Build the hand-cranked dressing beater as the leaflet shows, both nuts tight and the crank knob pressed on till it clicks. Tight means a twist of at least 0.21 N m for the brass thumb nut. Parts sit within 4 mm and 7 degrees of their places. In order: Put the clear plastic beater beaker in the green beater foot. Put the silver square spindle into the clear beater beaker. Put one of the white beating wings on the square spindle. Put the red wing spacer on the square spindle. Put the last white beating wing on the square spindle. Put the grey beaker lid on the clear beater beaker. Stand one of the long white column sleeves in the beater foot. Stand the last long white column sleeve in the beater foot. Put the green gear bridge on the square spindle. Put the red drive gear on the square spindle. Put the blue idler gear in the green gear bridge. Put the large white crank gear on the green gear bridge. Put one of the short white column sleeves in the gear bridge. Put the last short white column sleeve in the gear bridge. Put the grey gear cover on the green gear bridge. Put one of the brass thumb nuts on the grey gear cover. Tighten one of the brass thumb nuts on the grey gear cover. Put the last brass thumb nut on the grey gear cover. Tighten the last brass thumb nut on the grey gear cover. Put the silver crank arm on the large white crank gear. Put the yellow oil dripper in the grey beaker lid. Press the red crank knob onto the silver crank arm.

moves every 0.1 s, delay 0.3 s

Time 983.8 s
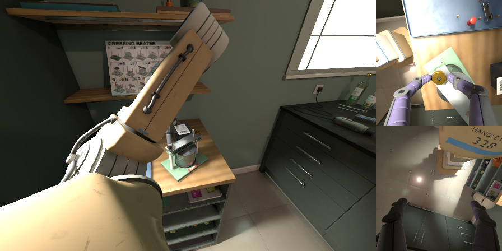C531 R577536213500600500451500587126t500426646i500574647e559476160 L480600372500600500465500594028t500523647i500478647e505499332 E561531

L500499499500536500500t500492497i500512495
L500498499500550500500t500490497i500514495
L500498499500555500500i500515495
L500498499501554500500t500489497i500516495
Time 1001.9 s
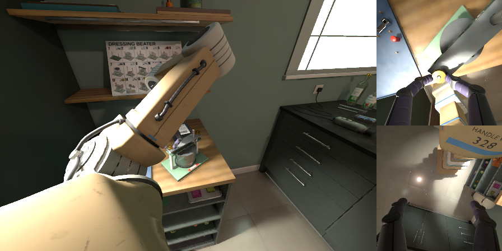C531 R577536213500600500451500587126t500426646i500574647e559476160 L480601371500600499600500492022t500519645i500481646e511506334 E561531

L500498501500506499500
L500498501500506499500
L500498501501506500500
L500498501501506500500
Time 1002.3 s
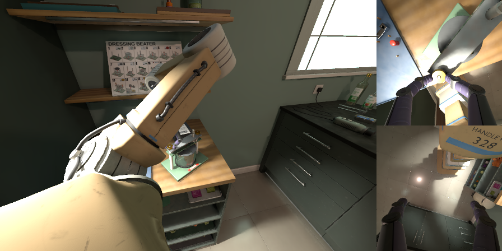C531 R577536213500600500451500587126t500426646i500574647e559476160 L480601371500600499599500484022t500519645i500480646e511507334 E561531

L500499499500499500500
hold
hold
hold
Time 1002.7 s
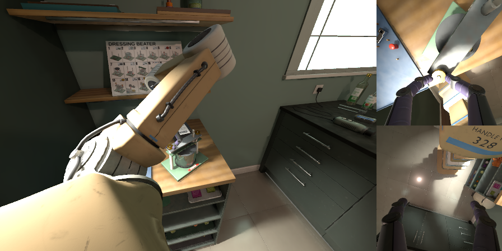C531 R577536213500600500451500587126t500426646i500574647e559476160 L480601371500600499598500480022t500519645i500480646e511507334 E561531

hold
Lt500478491i500534483
Lt500492497i500513496
Lt500501500i500499500
Lt500503500i500497500
Lt500503500i500497500
hold
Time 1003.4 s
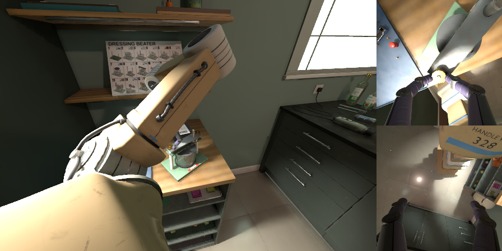C531 R577536213500600500451500587126t500426646i500574647e559476160 L480601371500600499598500481023t500520645i500480646e511507334 E561531

hold
L499498498
hold
Lt500501500i500499500
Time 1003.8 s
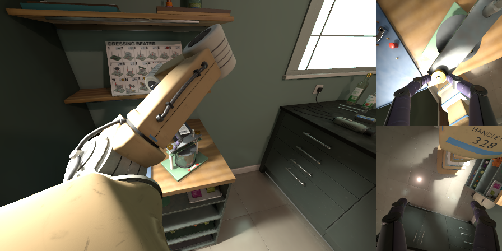C531 R577536213500600500451500587126t500426646i500574647e559476160 L480601371500600499598500481030t500523646i500476647e511507334 E561531

Lt500502500
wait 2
L500498501t500502501i500499500
L500498502501500500500
Lt500501500i500499500
L499498499
hold
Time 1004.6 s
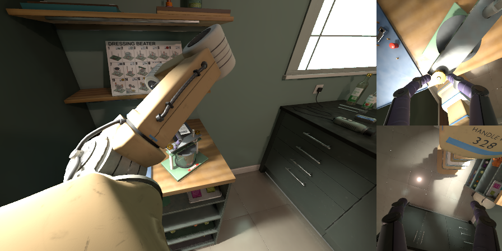C531 R577536213500600500451500587126t500426646i500574647e559476160 L480601372500600500598500481035t500526646i500475647e511507334 E561531

hold
L500498499i500502500
L500498499500498499500t500499500i500501500
L500498498500488499500
L500498498500478500500t500496500i500505500
L500498498500484500500t500496500
L500498499500494500500t500496500i500505500
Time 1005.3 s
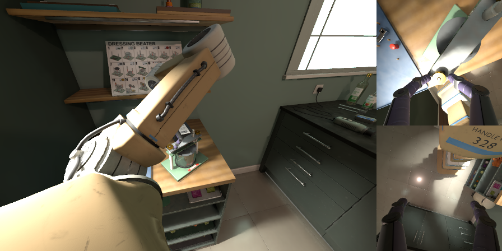C531 R577536213500600500451500587126t500426646i500574647e559476160 L480600372501600500599499485034t500526646i500475647e511506334 E561531

Lt500496500i500500499
Lt500496500
L500499498t500495499i500510497
Lt500485494i500528489
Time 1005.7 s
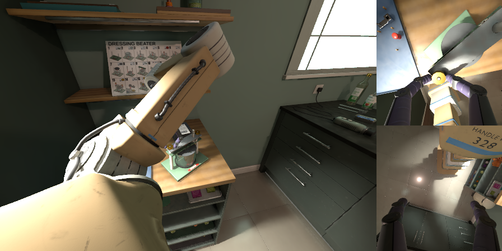C531 R577536213500600500451500587126t500426646i500574647e559476160 L480600372500600500600500504027t500522646i500478647e510506334 E561531

Lt500475487i500542478
Lt500472485i500544475
Lt500472485
hold
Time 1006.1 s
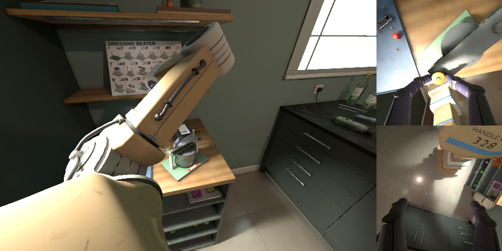C531 R577536213500600500451500587126t500426646i500574647e559476160 L480601372500600500600500503024t500519646i500479646e511506334 E561531

hold
L499498499500501500500
L499498499500504500500
L499498498501506500500
L499498498501506500500
L500498499500506500500
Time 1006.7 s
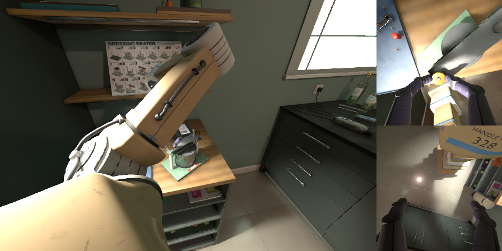C531 R577536213500600500451500587126t500426646i500574647e559476160 L480601372500600500600500501022t500519645i500479646e511506334 E561531

L500498499500506500500
L499498498500505500500
L499498497500503500500
L499498497500502500500
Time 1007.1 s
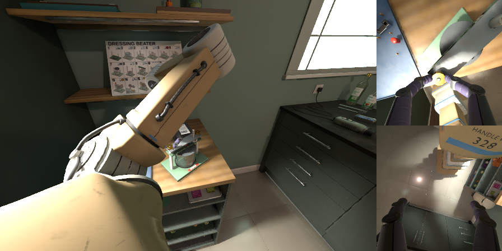C531 R577536213500600500451500587126t500426646i500574647e559476160 L480601372500600500600500492022t500518645i500480646e511507333 E561531

L499498497500502499500
L499498497500502499500
L499498497500502500500
L499498497500503500500
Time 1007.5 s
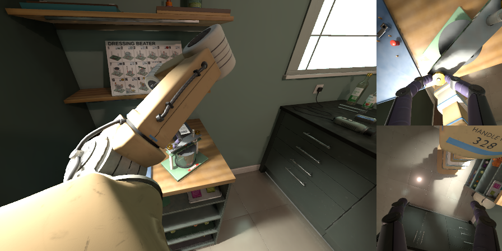C531 R577536212500600500451500587126t500426646i500574647e559476159 L480601372501600500599500489022t500518645i500480646e511507333 E561531

L499498497500505500500
L499498497500505500500
L499498497500504500500
L499498497499503500500
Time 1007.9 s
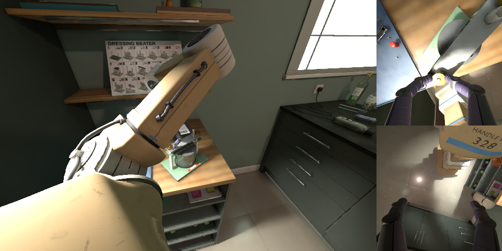C531 R577536212500600500451500587126t500426646i500574647e559476159 L480601372501600500599499484022t500519645i500480646e511507333 E561531

hold
L499498497500502500500
L499498496500503500500
L499498496500503500500
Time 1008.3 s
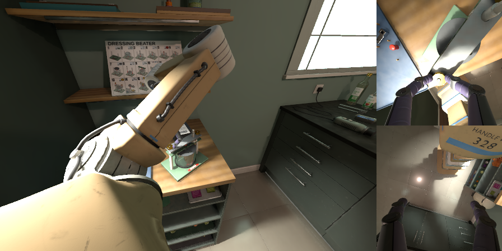C531 R577536212500600500451500587126t500426646i500574647e559476159 L480601372500600500598500481022t500519645i500480646e511507334 E561531

L499498496500503500500
L499498498500500500500
hold
hold
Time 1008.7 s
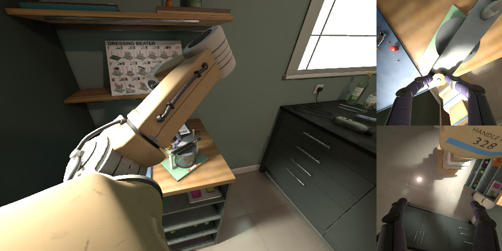C531 R577536212500600500451500587126t500426646i500574647e559476159 L480601372500600500597500477022t500519645i500480646e511507333 E561531

hold
hold
L499498498500500500500
hold
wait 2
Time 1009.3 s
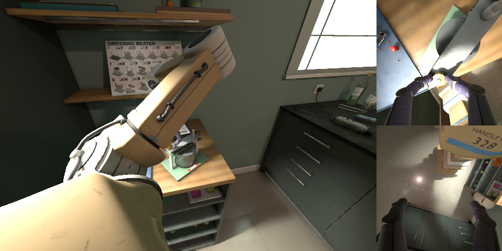C531 R577536212500600500451500587126t500426646i500574647e559476159 L480601373500600500598500479022t500519645i500480646e511507334 E561531

Lt500478490i500533484
Lt500492497i500512496
Lt500501500i500499500
Lt500503500i500497500
Lt500503500i500497500
L500499499
hold
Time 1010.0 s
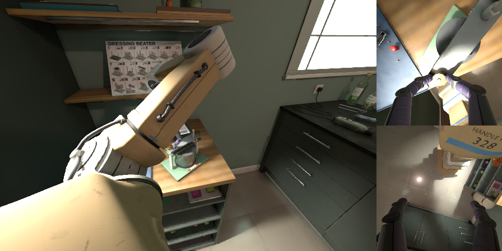C531 R577536212500600500451500587126t500426646i500574647e559476160 L480601373500600500598500479027t500522645i500478646e511507334 E561531

Li500499500
Lt500501500i500499500
Lt500502500i500499500
hold
Lt500503500i500497500
L500498498
L499496498
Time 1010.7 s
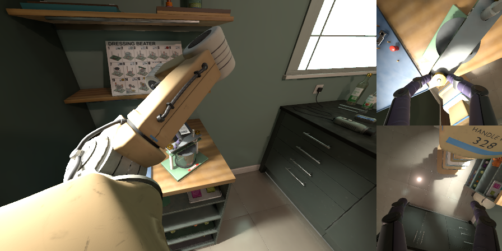C531 R577536213500600500451500587126t500426646i500574647e559476160 L480601373500600500598500479033t500525645i500475646e511507334 E561531

L497488500500497500500
L495481503500493500500t500497500i500503500
L488486509500484500500t500494499i500511498
L482495515500475500500t500498500i500503500
L479502518500470500500t500491498i500514496
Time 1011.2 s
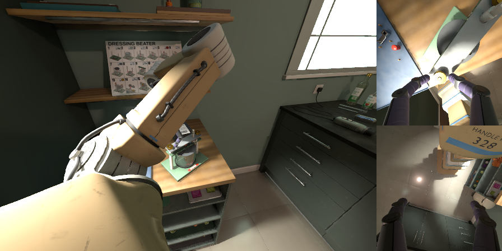C531 R577536213500600500451500587126t500426646i500574647e559476160 L479597373500600500599500484036t500527645i500473646e510505333 E561531

L478505518501468500500t500501501i500497501
L477507518501468500500
L478509518500468500500
L478510518500468500500
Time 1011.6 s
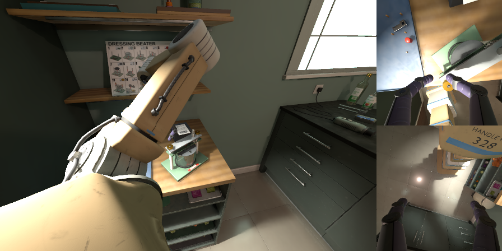C531 R577536213500600500451500587126t500426646i500574647e559476160 L471597381500600500597500526019t500519644i500484644e501505340 E561531

L478510518501468500500e473504514
L478511517501468500500e473505513
L478513517501468500500e473508513
L478514517501469501500e473510512
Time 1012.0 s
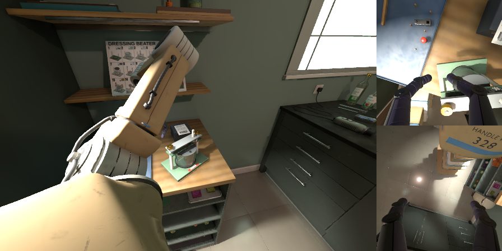C531 R577536213500600500451500587126t500426646i500574647e559476160 L461602390500600499573500568030t500524646i500477646e489507348 E561531

L478514518501468501500
L478515517501468500500
L478516517501468500500
L477518517501468501500
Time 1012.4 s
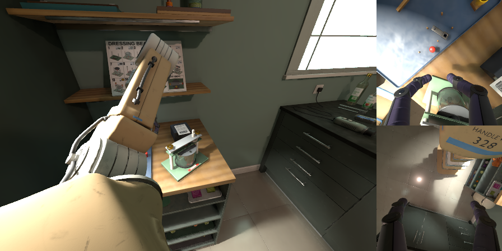C531 R577536212500600500451500587126t500426646i500574647e559476160 L452609398500600499532501595030t500524646i500477646e476511354 E561531

L478518516501469501500
L479520515501469500500
L481521514501472500500
L485520510501479500500
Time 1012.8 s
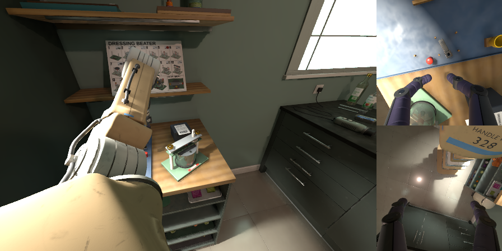C531 R577536212500600500451500587126t500426646i500574647e559476160 L442617406500600499484501599030t500524646i500477646e463519358 E561531

L491516506501487501500
L496509503501493501500
L498502500
hold
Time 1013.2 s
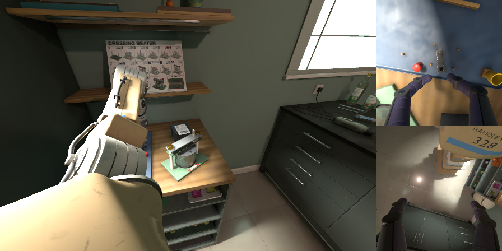C531 R577536212500600500451500587126t500426646i500574647e560476159 L436627411500600499453501588030t500524646i500477646e454530359 E561531

hold
L498507497501499499500
L496516496501498499500
L496519496
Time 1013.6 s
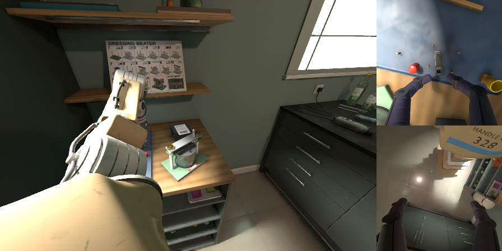C531 R577536212500600500451500587126t500426646i500574647e559476160 L435628412499600500451500587030t500524646i500477646e454531360 E561531

L498516498
L500509498
L500501498
hold
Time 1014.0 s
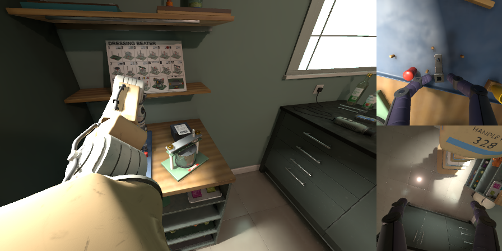C531 R577536212500600500451500587126t500426646i500574647e559476160 L434636411500600500450500587030t500524646i500477646e452536360 E561531

Lt500495500i500503501
hold
Lt500495500i500504500
Lt500495500i500505500
Lt500495500i500505500
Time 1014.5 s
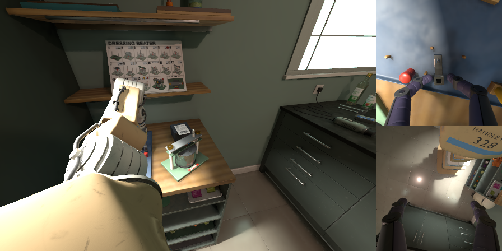C531 R577536212500600500451500587126t500426646i500574647e559476160 L434636411500600500450500586025t500521646i500479646e452537360 E561531

Lt500495500i500505500
Lt500496498i500507497
Lt500487494i500520491
Lt500479489i500531483
